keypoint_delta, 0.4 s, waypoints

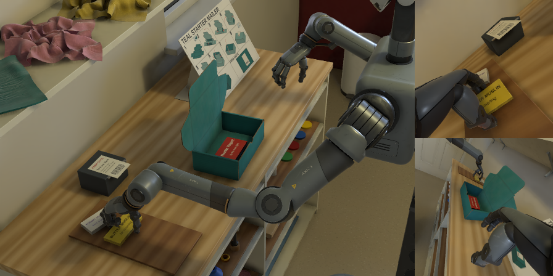R 243 1089 1775, -8 100 -3, -89 -8 -45, 63, tips 17 7 124, 27 86 125, 6 87 124, -16 87 121. L -306 1219 1221, -1 100 -1, 90 0 -44, 69, tips 17 -5 124, 27 -90 125, 6 -90 125, -13 -40 66. Base. Camera 1248, -3 60 80, 100 5 0

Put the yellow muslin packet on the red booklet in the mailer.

R500499499503501503496501498t500500500i500500500m500501500r500500500 L500512500504500498496500502t500500500i500500500m500500500r500500500 B500500501
